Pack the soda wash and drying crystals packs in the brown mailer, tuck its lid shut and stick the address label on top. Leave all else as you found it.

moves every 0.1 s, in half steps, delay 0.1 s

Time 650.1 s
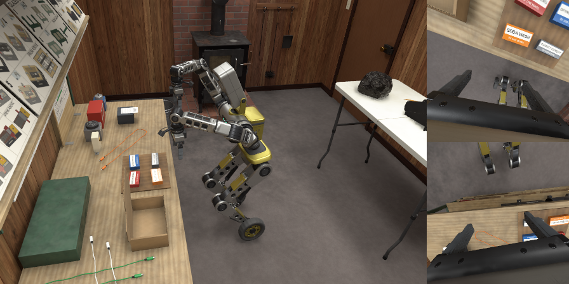C535 R452738680500600500531500405110e484699743 L460753584500600500469500595110e529717579

hold
R500496500 L500496500
R500484500e500486500 L500486500e500486500
R500470500e500468500 L500470500e500468500
R500458500e500458500 L500456500e500458500
R500450500e500456498 L500448500e498456502
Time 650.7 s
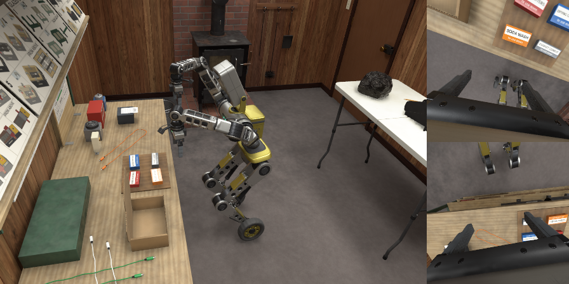C535 R452733680500600500531500405110e484696743 L460748584500600500469500595110e529714579

R500450500e500456498 L500450500e498456502
R500454500e500456498 L500454500e500456502
R500458500e500458500 L500458500e500458500
R500460500e500458500 L500460500e500458500
R500458500e500458500 L500460500e500458500
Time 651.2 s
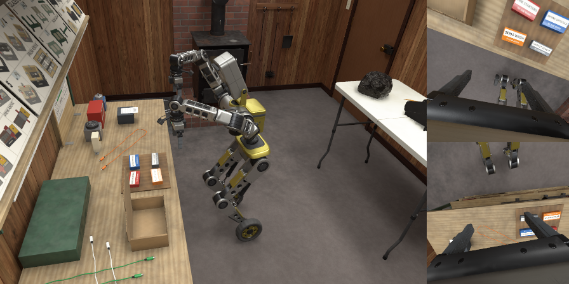C535 R452720680500600500531500405110e484685742 L460735584500600500469500595110e529702580

R500458500e500458500 L500458500e500458500
R500458500e500458500 L500458500e500458500
R500460500e500458500 L500460500e500458500
R500464500e500460502 L500466500e502460498
R500476500e498464504 L500476500e502466496
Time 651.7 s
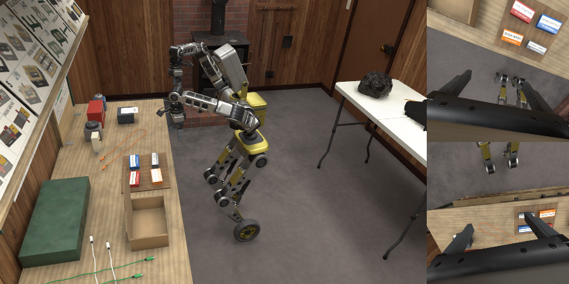C535 R452709680500600500531500405110e484673742 L460724584500600500469500595110e529690580

hold
hold
L500500500
hold
hold
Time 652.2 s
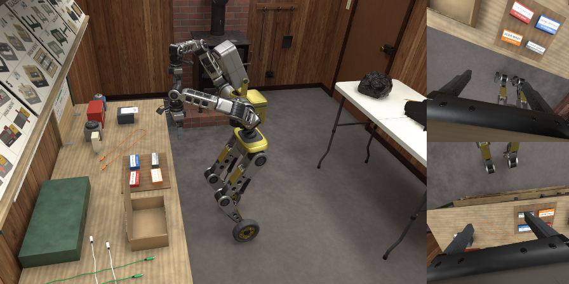C535 R452707680500600500531500405110e484669743 L460722584500600500469500595110e529686579

R500498500
B500500504
B500500511
B500500520
B500500528
R500500498 L502500498 B500500536
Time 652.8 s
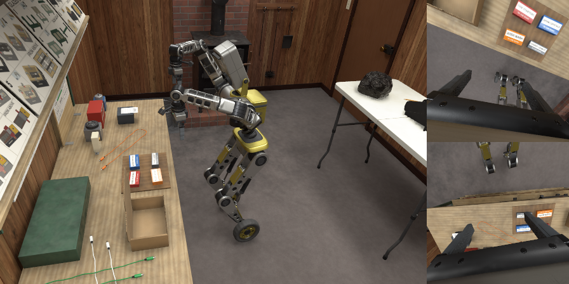C535 R453707677500600500534500406110e482669741 L463722581500600500466500594110e533686578

B500500543
B500500550
B500500556
B500500562
B500500567
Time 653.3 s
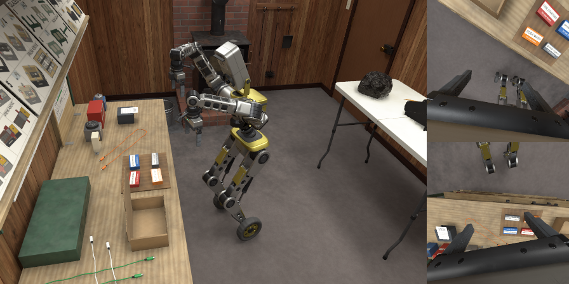C535 R456707660500600500549500413110e474669728 L483722567500600500451500587110e552686576

R502498498 L502500498 B500500572
B500500576
B500500579
B500500581
B500500582
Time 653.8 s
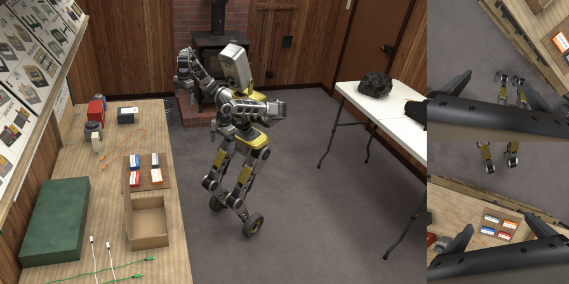C535 R467707635500600500571500430110e467669705 L518722552500600500429500570110e582686580

B500500583
B500500583
B500500582
B500500580
B500500578
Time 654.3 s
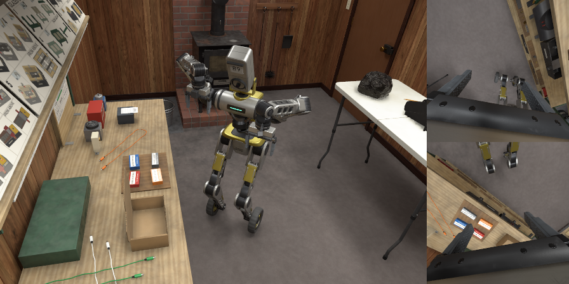C535 R488707611500600500589500455110e465669677 L562722548500600500411500545110e614686595

B500500575
B500500570
B500500565
B500500560
L498500500 B500500554
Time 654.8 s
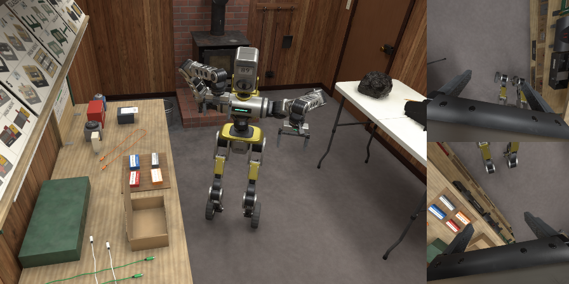C535 R511707596500600500598500481110e472669654 L599722556500600500402500519110e637686615

R498500500 B500500547
B500500540
B500500533
B500500525
L498500500 B500500516
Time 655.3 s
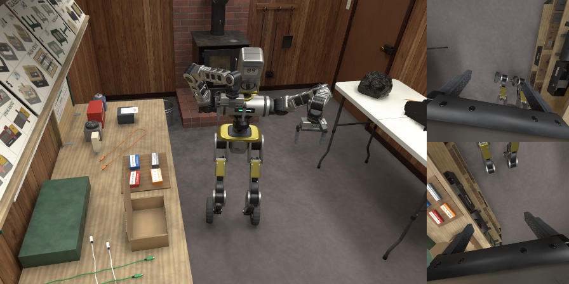C535 R527707590500600500600500498110e478669641 L620722565500600500400500502110e648686630

R498500502 L496500498 B500500508
B502500502
R498500500 B508500500
B516500500
B524500500
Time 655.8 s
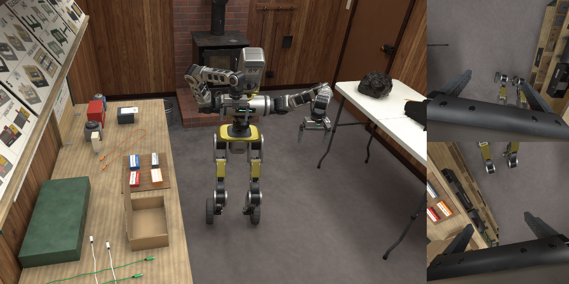C535 R529706589500600500600500501110e479669637 L624722566500600500400500499110e649686631

B532500500
B539500500
B545500500
B551500500
B557500500
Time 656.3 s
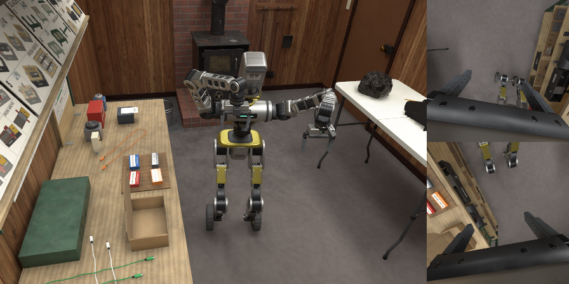C535 R530707570500600500600500501110e479669619 L624722548500600500400500499110e649686613

B561500500
B565500499
B568500499
L500500500 B570500500
B571500500
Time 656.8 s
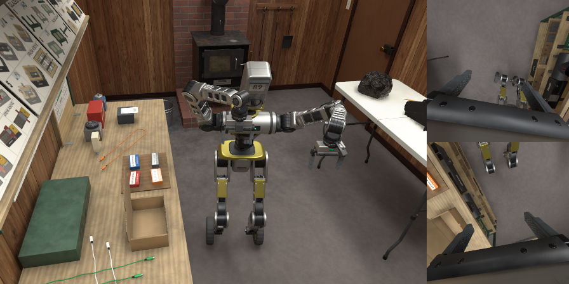C535 R530707537500600500600500501110e480669586 L624722514500600500400500499110e650686579

B571500500
B571500500
B569500500
B567500499
B564500499
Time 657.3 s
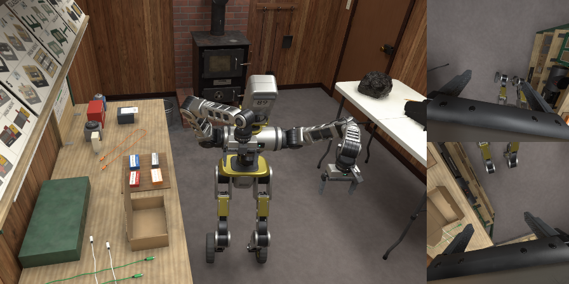C535 R530707498500600500600500501110e480669547 L624722476500600500400500499110e650686541

B560500500
B555500500
B549500500
B543500500
B536500500
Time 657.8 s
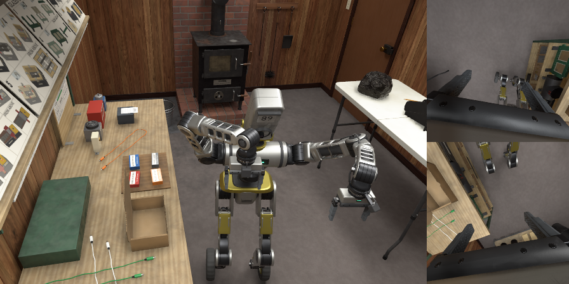C535 R530707466500600500600500500110e480669516 L624722444500600500400500500110e650686509

B529500500
B521500500
B514500500
hold
B501500496
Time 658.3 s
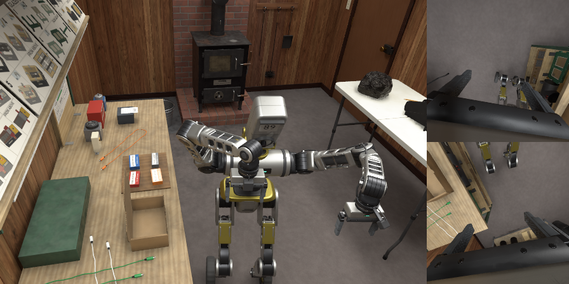C535 R530707452500600500600500500110e480669501 L624722430500600500400500500110e650686495

B499500489
B500500481
B501500474
B501500467
L498500500 B500500459
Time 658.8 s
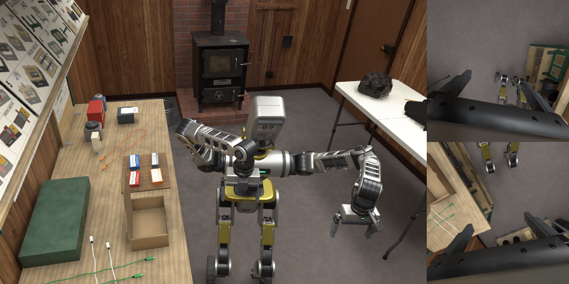C535 R525707453500600500600500495110e478669505 L618722426500600500400500505110e647686490

R498500502 B500500452
B500500445
L498500498 B500500440
B500500435
B500500430
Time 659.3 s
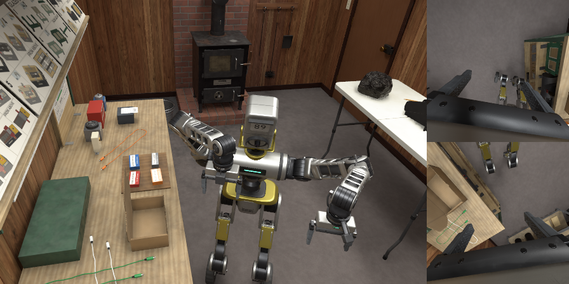C535 R507707461500600500597500477110e470669520 L594722416500600500403500523110e634686473

R498500500 B500500425
B500500422
B500500420
B500500418
B500500417
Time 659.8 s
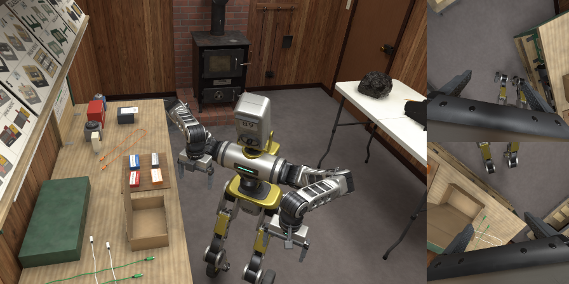C535 R484707477500600500587500450110e465669545 L554722410500600500413500550110e609686454

B500500416
B500500416
B500500418
B500500420
B500500423
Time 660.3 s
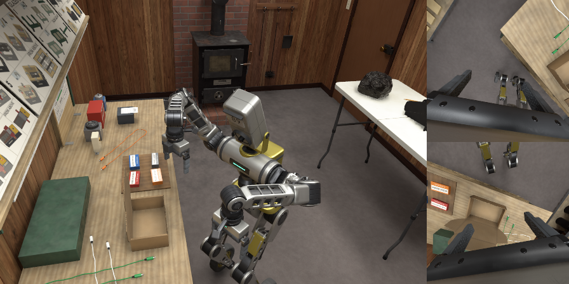C535 R465707502500600500567500426110e468669573 L511722417500600500433500574110e576686442

B500500426
B500500430
B500500435
B500500440
B500500446
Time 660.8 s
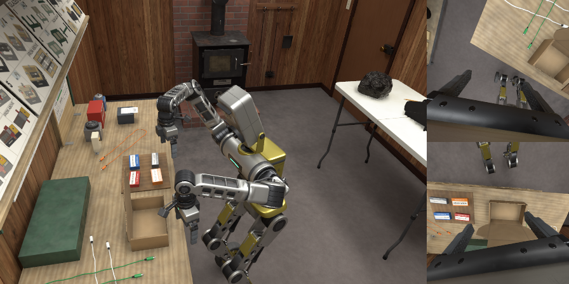C535 R455707528500600500545500411110e477669595 L477722434500600500455500590110e546686440

B500500453
R500500498 B500500460
L502500498 B500500467
B500500474
B500500482
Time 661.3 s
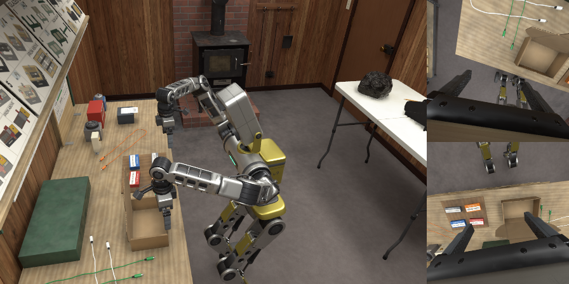C535 R453707545500600500529500404110e486669607 L458722448500600500471500596110e528686442

R500500498 L502500498 B500500490
hold
hold
hold
hold
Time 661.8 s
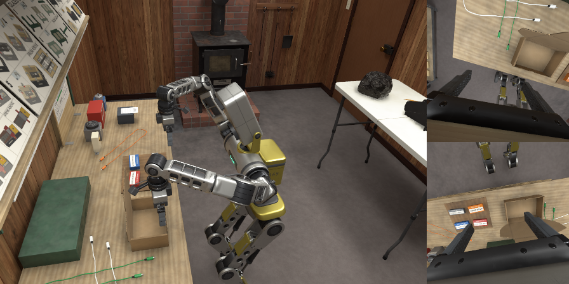C535 R453707548500600500525500403110e488669609 L455722451500600500475500597110e524686443

R496518510500510500500
R489536517500520500497
R483554527500528500500e484518535
R480564533500534500500e474528543
R480568535500538500500e474530543
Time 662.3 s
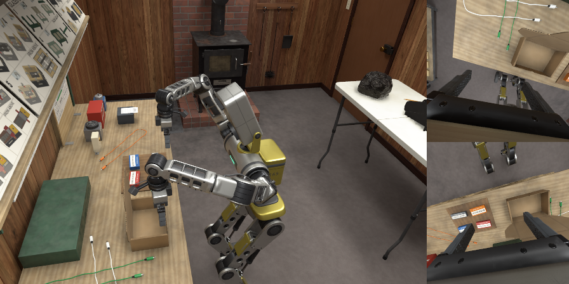C535 R451714552500600500513500401107e486671613 L455722451500600500475500597110e524686443

R480566533500538500496e476532541
R480564531500538500500e480528535
R480564531500538500500e484526533
R480562531500536500500e484528531
R480562531500536500496e480536533
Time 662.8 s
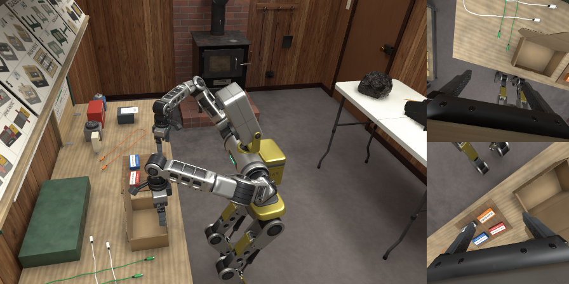C535 R445732561500600500477500403103e480678624 L455722452500600500475500597110e524686443

R480562533500538500500
R482562531500538500500e487532529
R482562531500538500500e481542529
R480562531500538500497e481544529
R480562531500538500500e483546529
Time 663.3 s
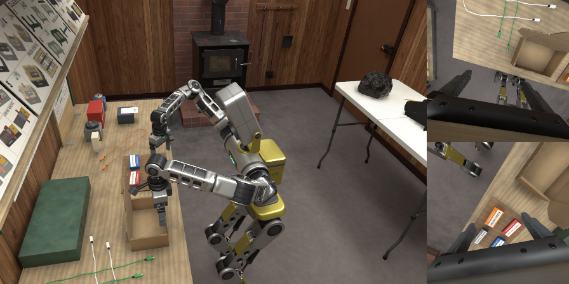C535 R440749569500600500445500417099e476688632 L455722451500600500475500597110e524686443

R482562531500536500500e487542525
R482562531500536500500e491538524
R480562531500538500496e491542524
R480564533500538500500e491546524
R480566533500538502500e493548524
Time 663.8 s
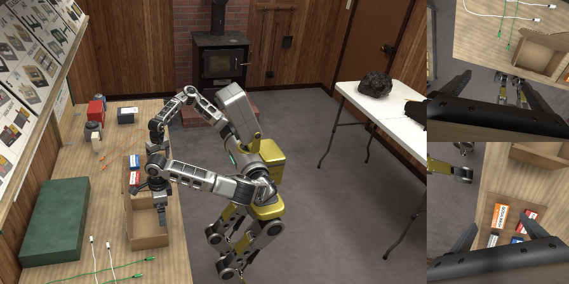C535 R435766578501600500419500441092e472700639 L455722451500600500475500597110e524686443

R480566533502538502500e495542520
R480566533500536500497
R483556527500528500500
R487542521500522500500e497532512
R493520512500512500500
